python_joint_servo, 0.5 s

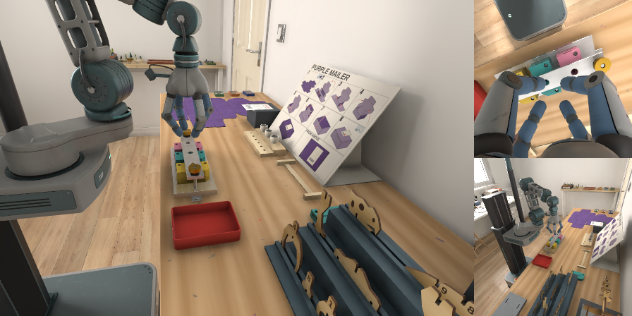R joints -35 49 -21 139 0 62 -39, 400 42 924, 0 0 -100, 91 41 0, 39, tips 0 -29 158, 29 0 157, 0 29 157, -29 0 157. Torso joints 519. Base. Camera 357 -639 1186, 23 86 -46, 97 -23 5
arm.servo_j([-0.609, 0.862, -0.365, 2.425, 0.003, 1.077, -0.678])
arm.gripper.move(0.039)
arm.move_thumb(0.000, -0.029, 0.158)
arm.move_index(0.029, 0.000, 0.157)
arm.move_middle(0.000, 0.029, 0.157)
arm.move_ring(-0.029, 0.000, 0.157)
torso.move(0.519)
base.move(0.000, 0.000, 0.000)

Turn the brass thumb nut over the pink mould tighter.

arm.servo_j([-0.596, 0.619, -0.400, 2.452, 0.002, 1.085, -1.493])
arm.move_thumb(0.000, -0.029, 0.157)
arm.move_index(0.030, 0.000, 0.157)
